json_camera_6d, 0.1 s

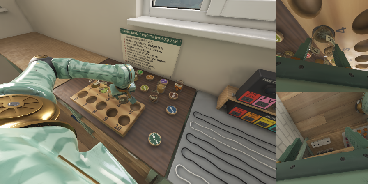R 422 779 46, 1 71 71, -77 -44 46, 110. L -83 21 568, -12 40 91, -94 25 -24, 55. Base. Head 40 45. Camera 1311, 0 -71 -71
{"right": {"position": [0.422, 0.779, 0.046], "rotation": [-0.636, 0.549, -0.542, -0.771, -0.444, 0.456], "gripper": 0.110}, "left": {"position": [-0.083, 0.021, 0.568], "rotation": [0.325, 0.880, -0.347, -0.937, 0.252, -0.240], "gripper": 0.055}, "base": [0.000, 0.000, 0.000], "head": [0.699, 0.787]}

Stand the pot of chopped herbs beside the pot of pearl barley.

{"right": {"position": [0.422, 0.779, 0.046], "rotation": [-0.636, 0.549, -0.542, -0.772, -0.443, 0.456], "gripper": 0.110}, "left": {"position": [-0.084, 0.022, 0.569], "rotation": [0.322, 0.882, -0.345, -0.938, 0.246, -0.246], "gripper": 0.068}, "base": [0.000, 0.000, 0.000], "head": [0.698, 0.787]}
